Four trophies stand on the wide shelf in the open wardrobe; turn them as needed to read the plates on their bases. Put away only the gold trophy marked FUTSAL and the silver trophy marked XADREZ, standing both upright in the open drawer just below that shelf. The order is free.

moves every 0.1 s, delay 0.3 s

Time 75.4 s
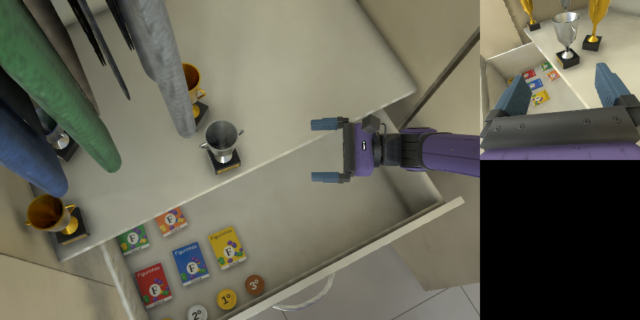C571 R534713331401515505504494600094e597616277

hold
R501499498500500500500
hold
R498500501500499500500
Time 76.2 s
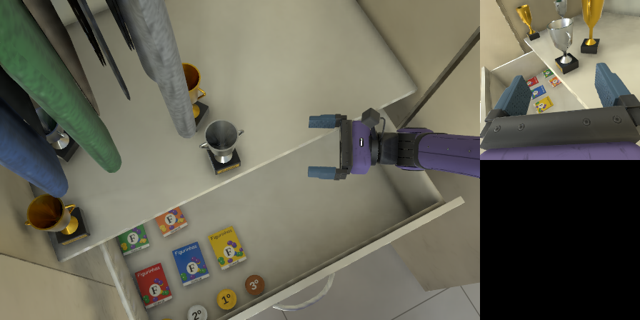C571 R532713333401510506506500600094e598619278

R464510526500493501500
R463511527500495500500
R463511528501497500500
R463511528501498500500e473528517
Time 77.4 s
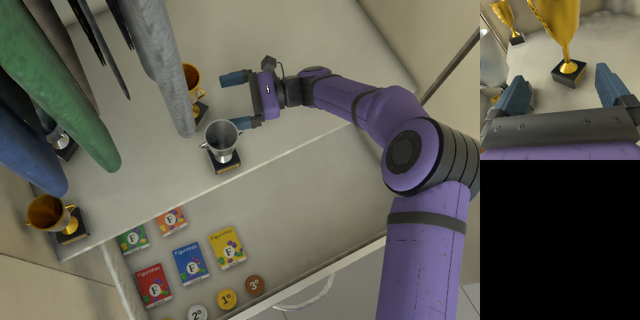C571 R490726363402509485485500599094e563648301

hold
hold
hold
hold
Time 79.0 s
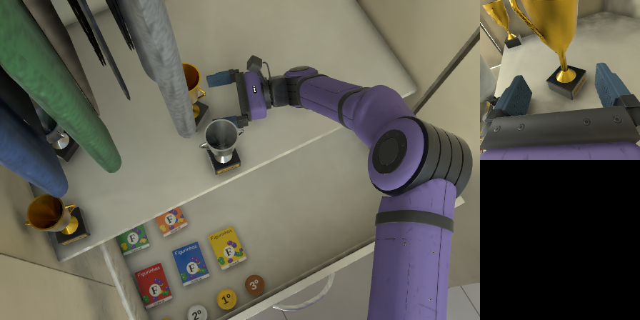C571 R482727364402508485485500599094e559650302

R478500497
R484499497
R491499497
hold
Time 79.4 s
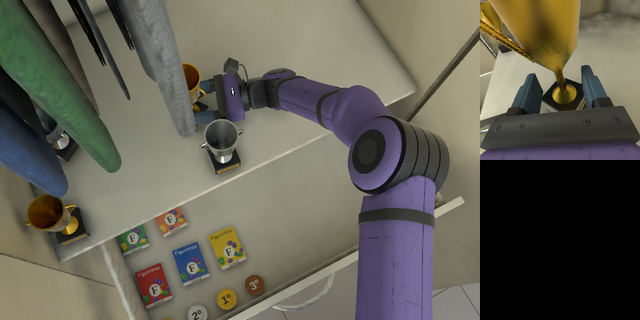C571 R471729363402508485485500599058e553652303

hold
R501498499500500500460
R501498499500500500460
R501498499500500500460
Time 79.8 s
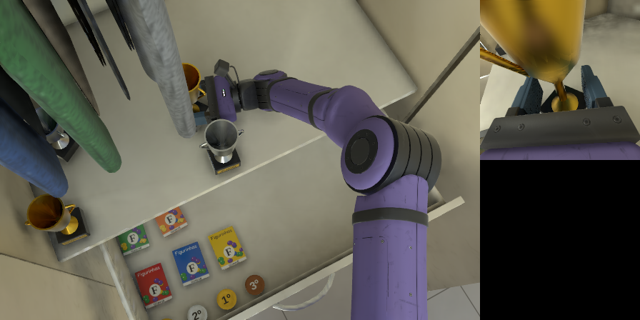C571 R467729363402508485485500599058e550652304

R500498499501500500467
hold
hold
R501498499
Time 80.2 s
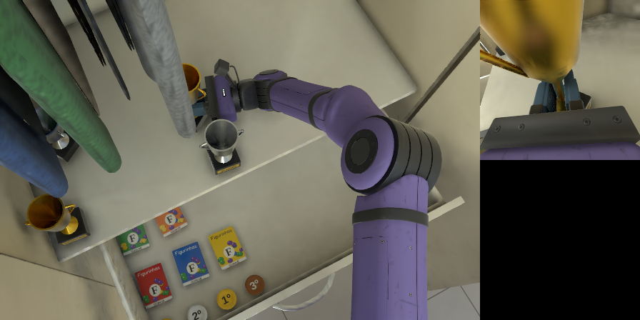C571 R467728363402508485485500599013e550652304

R501494499
R501491499
R500492499
hold
hold
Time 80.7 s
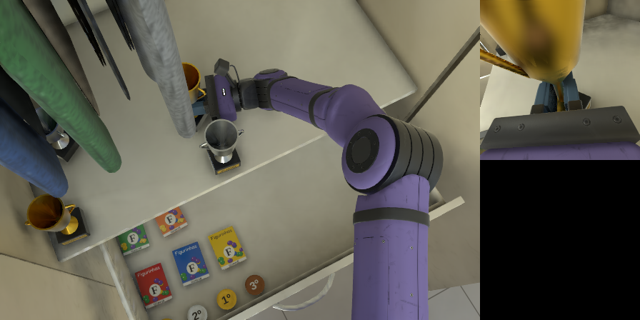C571 R467727363402509485485500599013e550651303

R511498500
R523498502
R532498504
R535499503
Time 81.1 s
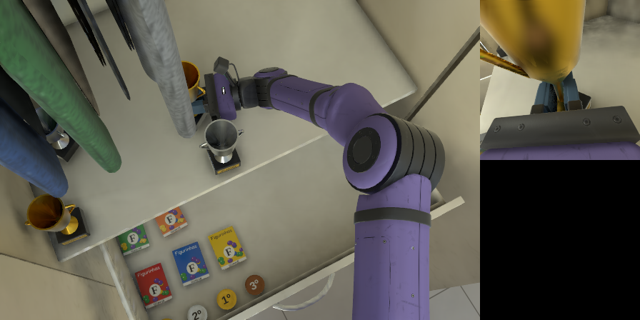C571 R467726363402509485485500599013e550650303

R538499499500499501500
R540498494
R539498485
R536497476
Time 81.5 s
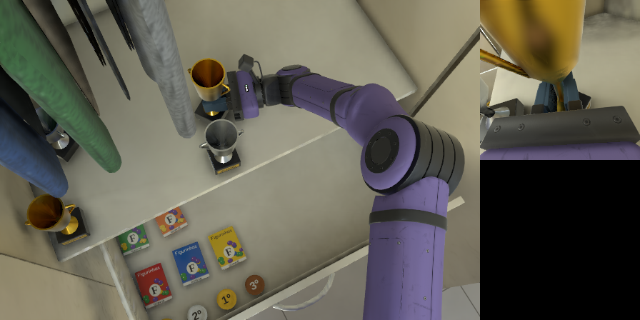C571 R481727364402509485485500599013e556650302

R535497471e530484489
R535496468e531483488
R534497467e528484487
R532497467e525484488
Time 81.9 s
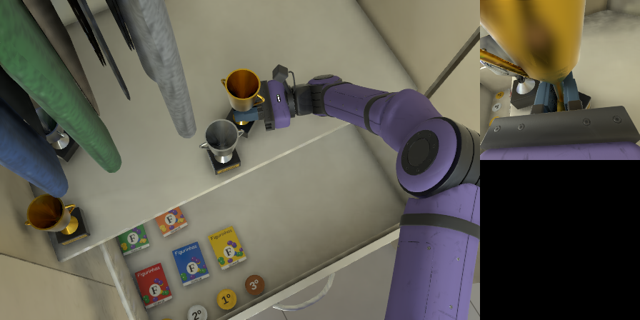C571 R498726357402508485484500599013e567646299

R533497466e525485487
R532498467e523487486
R530502464e523491487
R524509463e520497489
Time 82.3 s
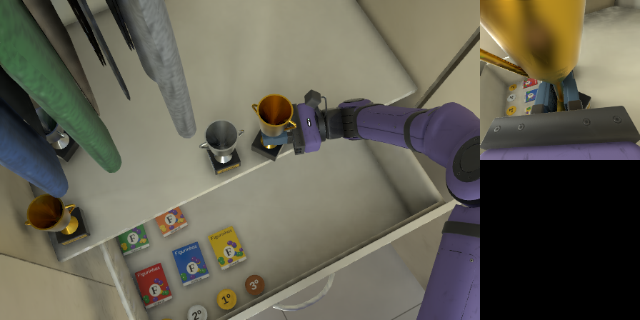C571 R513726342401508485485500599013e580638294

R506523469500499500500e510512498
R488535477e499527507
R479542483499498500500e492536511
R479543486500498500500e490538511
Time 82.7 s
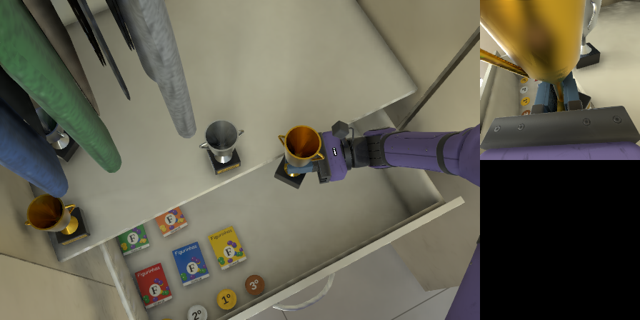C571 R524729327401508485485500599013e591634288

R481541487500498499500e489537509
R481542486500497499500
R483542487
R485540489500498500500
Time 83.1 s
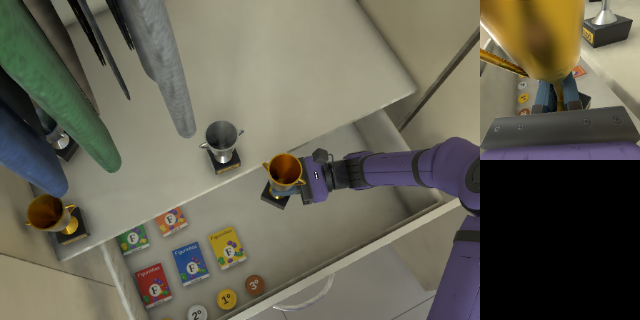C571 R515748320402507482482500598013e589648291

R490537492
R495535495
R498533497501500500500
R499529498
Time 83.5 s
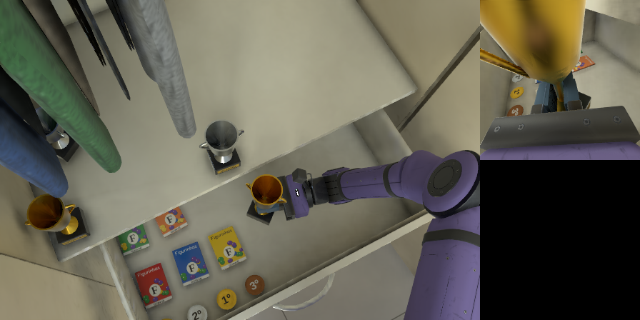C571 R508766316403507478478501598013e583665295

R500524499
R500518499
R500509499
R500502499
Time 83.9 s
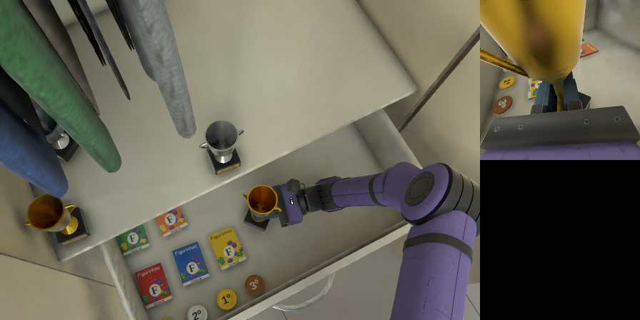C571 R507781315403508478478500598013e579679295

hold
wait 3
R501501499
R501503499
R500504499
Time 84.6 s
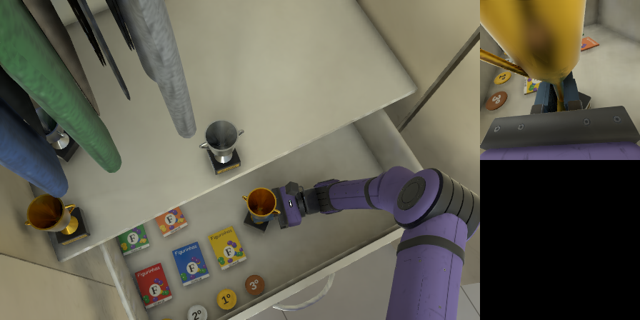C571 R507785315403508478478500598013e578685294

R500504499
R500505499
R501498499
R501498499
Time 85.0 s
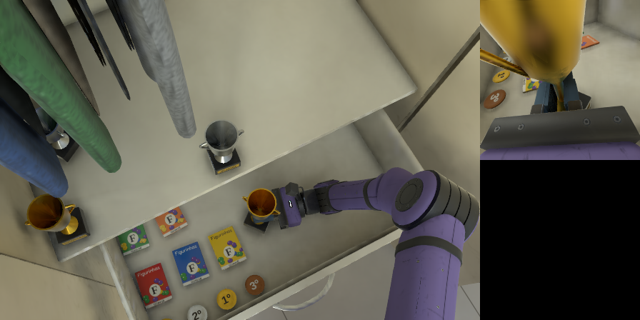C571 R507787315403508478478500598013e578686294

hold
hold
hold
hold
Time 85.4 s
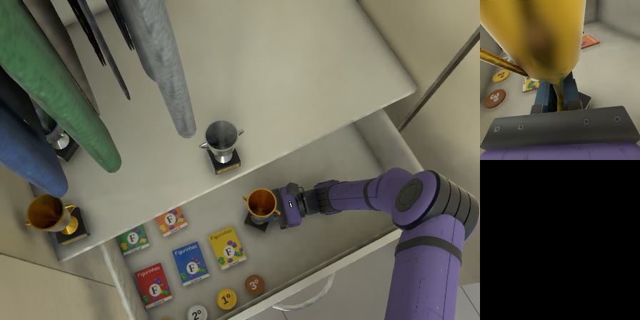C571 R507787315403508478478500598013e578686294

R500499500500500500524
hold
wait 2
R502498499500500500540
R509494500500500500540
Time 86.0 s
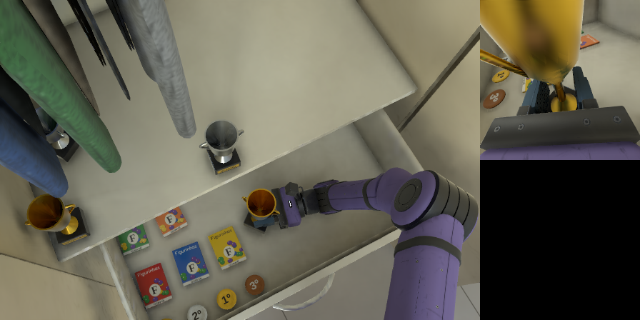C571 R507787315403508478478500598037e577686294

R516487501500501500536
R514474501500503500500
R507461500500504500500
R499451498500506501500
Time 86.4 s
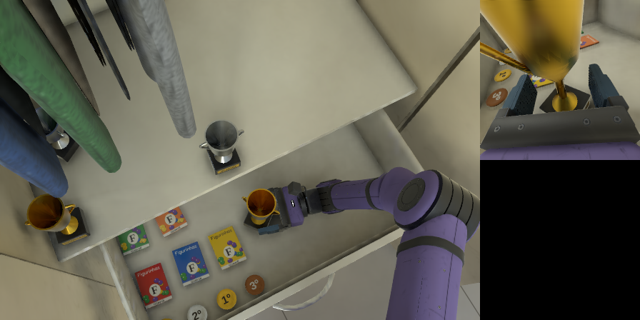C571 R508786315403508478478500598077e578686294

R491447497500508501500
R488446497500508501500
R488446497500508501500
R485446496500509501500
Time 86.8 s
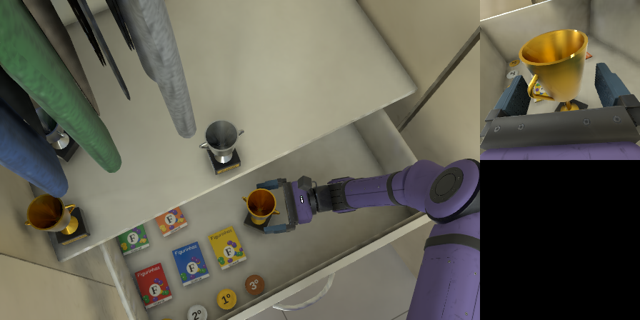C571 R511768315401507487487500599094e586670293

R480450495500509501500e515466488
R472454494500511501500e514474489
R465462493500513501500
R456472494500513501500
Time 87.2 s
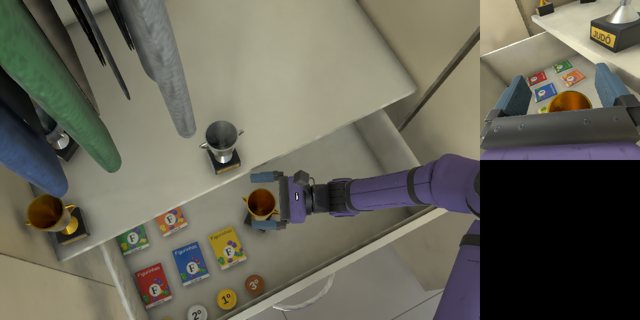C571 R504744314400507500500500600094e592650290

R451480496500513501500
R448488501500513501500
R447493506501513501500
R448496511501512501500
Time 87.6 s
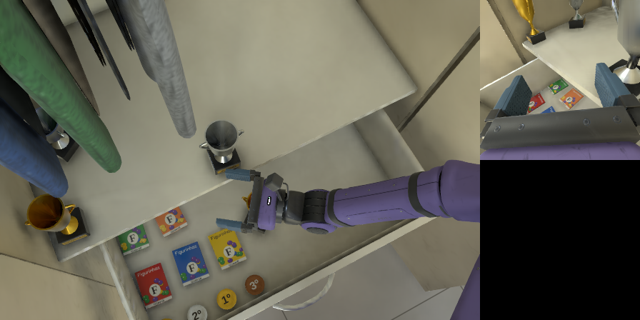C571 R487730312402506519519500598094e596644286

R448499515500512501500
R449500518501512501500e455519520
R448501519501512501500e451519519
R449501520501511501500e449516517
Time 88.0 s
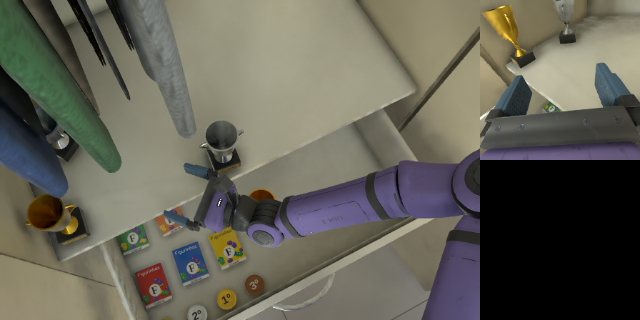C571 R464727316407504537537500593094e588654292

R450501519501511500500e447513514
R450501518500511500500e446513511
R452501517500511501500e448513508
R455500515501510501500e451512505
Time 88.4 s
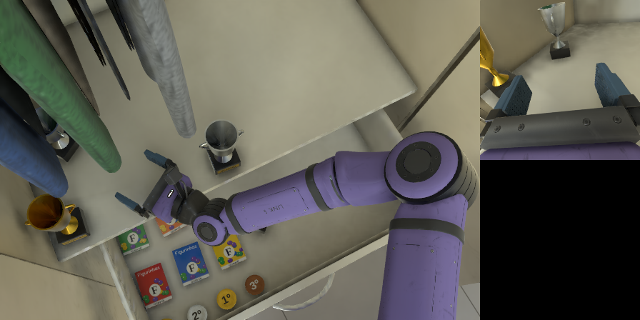C571 R441728325415503552552500585094e567661300

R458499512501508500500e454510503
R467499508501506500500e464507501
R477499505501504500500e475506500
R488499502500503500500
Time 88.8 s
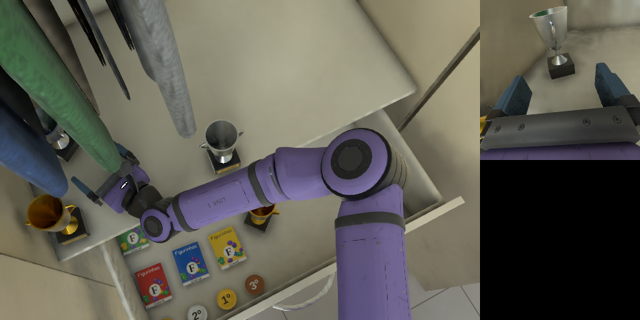C571 R421728332423502564564501577094e545666304

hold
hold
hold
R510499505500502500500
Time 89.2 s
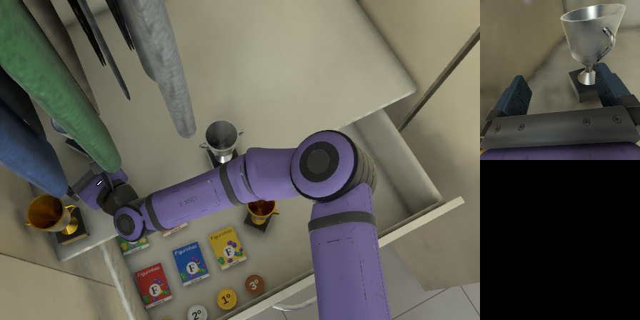C571 R412728334427502568568500573094e534668304

R518500512500504500500
R514500520500504499500
R504501525500504499490
R495501526e492505500
R487500522e488507499
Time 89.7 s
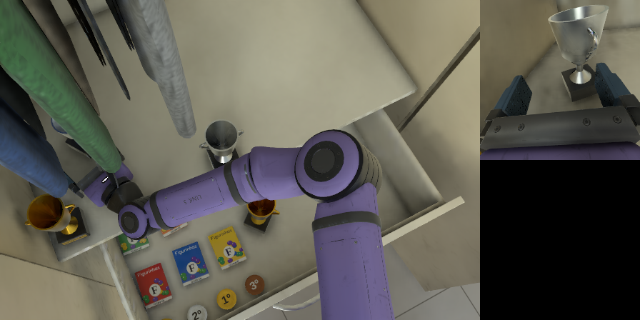C571 R416728337429503571571500571094e536668304

R485499517
R488499512
R493498506
hold
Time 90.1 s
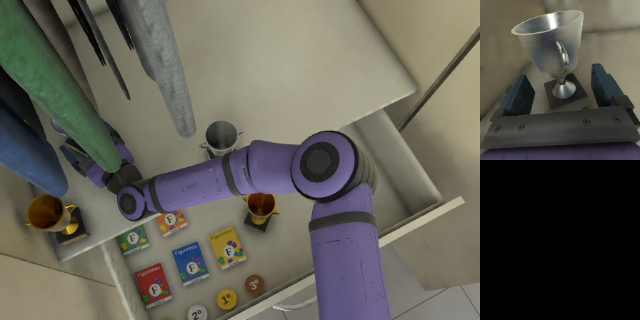C571 R414729348432503573573500568084e533669304

R501498499
R501499499500500500460
R501499499500500500460
R501498499500500500460
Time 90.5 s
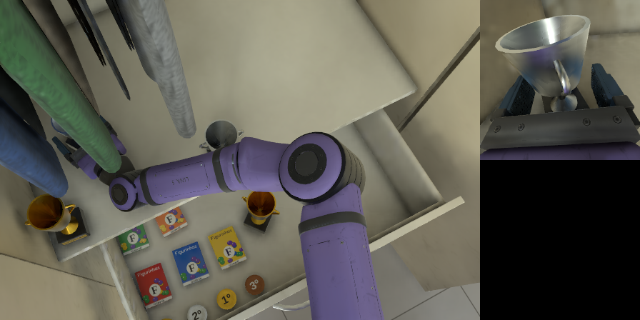C571 R411729352432503573573500568084e530669304

R501498499500500500460
R500497499500500500490
R500498499500500500490
R500497499500500500490
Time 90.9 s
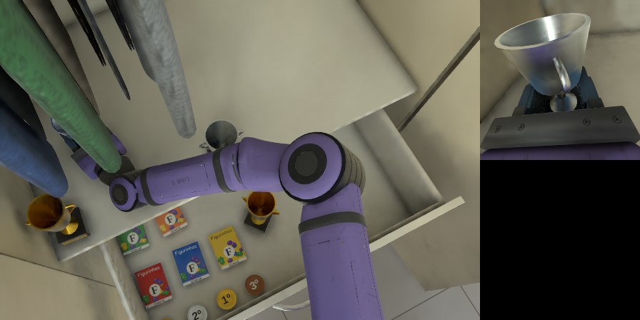C571 R411730352432503573573500568044e530669304

R501494499500500500490
R501490498
R501492499
hold
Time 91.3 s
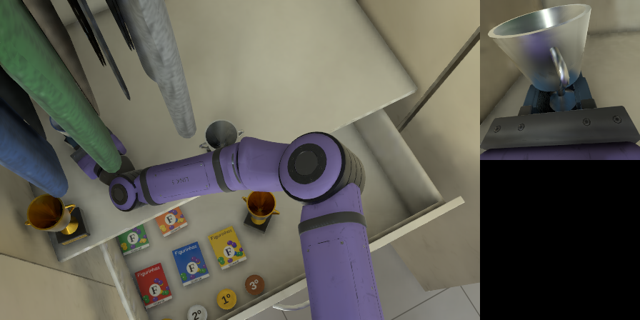C571 R411729352432504573573500568034e530669304

R500498499
hold
hold
R501498499
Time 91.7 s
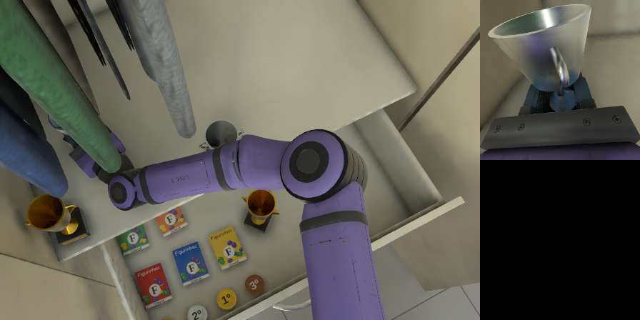C571 R411727352432504573573500568034e530667304

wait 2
R509497493501498500500
R519497487501496500500e522498501
R527497482500496501500e530498500
R531498478500496501500e533496500
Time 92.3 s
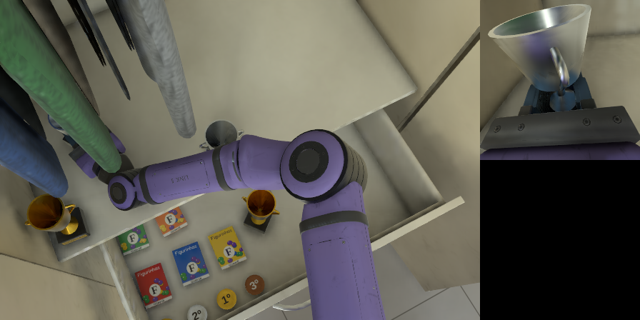C571 R411727351431504573573500569034e530667304

R535498476500497500500e534494498
R537498475500498500500e535494497
R537498474e534495496
R537499474500499500500e534496495
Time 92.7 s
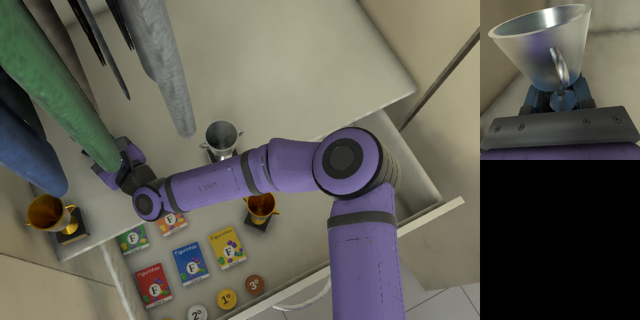C571 R423727343427503569569500573034e542666304

R537499473e534496494
R537498474501499501500e533496493
R538498474501498501500e534496492
R537498474e533496490
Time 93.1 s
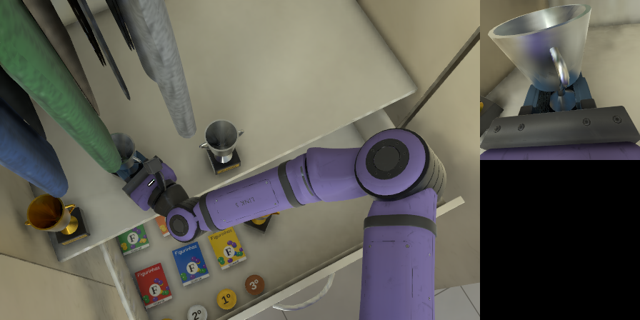C571 R440727332426504567567500574034e557663303

R538499474500499500500e534496489
R539500475500498500500e535496487
R541501479500496500500e538494485
R544501483500494500500e541491481
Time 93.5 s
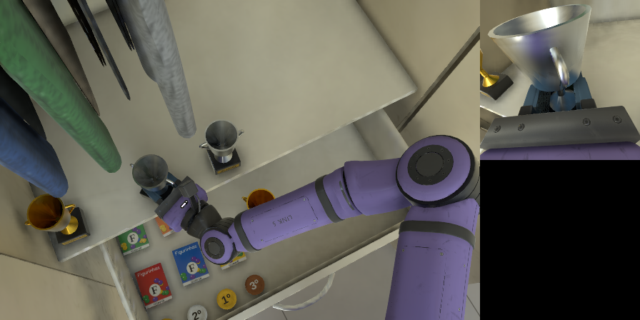C571 R456727321425503566566500575034e572661299

R546502490500492500500e542487478
R548504496500490500500e541485476
R548505503500488500500
R550506509500486500500
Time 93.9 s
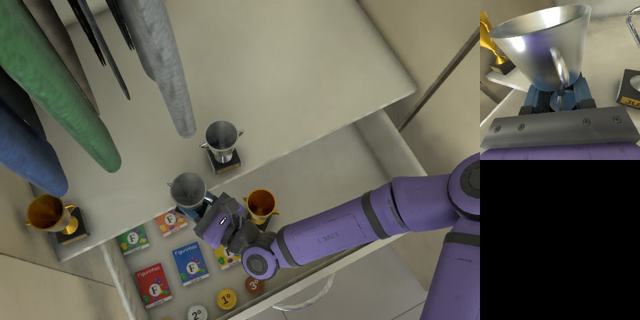C571 R474728312420503561561500580034e589658292

R550507511500485500500
R550507511500485500500
R550507512501485500500
R549509513501485500500
